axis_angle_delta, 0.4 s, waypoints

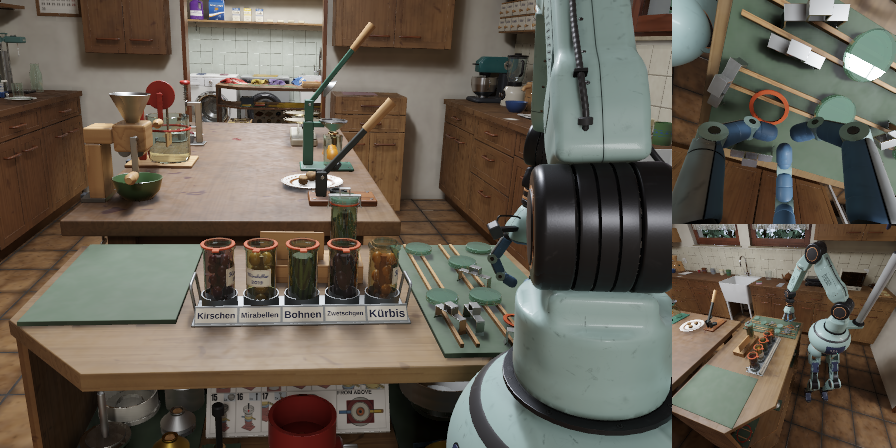R -281 -328 69, 7 -3 -100, -47 -89 0, 17, tips 0 -17 133, 14 8 132, -14 8 132. Base. Camera 407 341 465, -42 -86 -30, -90 43 3

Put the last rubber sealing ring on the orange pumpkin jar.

position: 1.2 -0.7 -4.0; rotation: -0.17 -0.14 0.98 28.9; thumb: 0.0 0.0 0.0; index: 0.0 -0.1 0.0; middle: 0.0 0.0 0.0
base: 0.0 0.0 0.0
